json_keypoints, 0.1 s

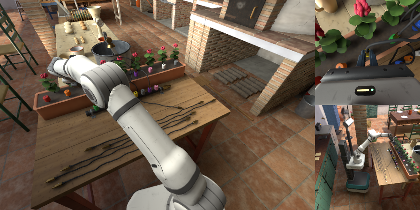R 740 383 956, 58 -9 -81, -17 -99 -1, 12. Base. Camera -1 130 1447, 69 -16 -71, -23 -97 0
{"arm": {"points": [670.1, 394.4, 1052.3, 742.8, 398.8, 955.6, 737.5, 367.7, 955.4]}, "base": [0.0, 0.0, 0.000]}

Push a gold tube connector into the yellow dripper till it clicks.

{"arm": {"points": [673.5, 383.8, 1035.7, 741.5, 392.1, 936.6, 741.1, 372.1, 936.7]}, "base": [-0.1, 0.0, -0.001]}
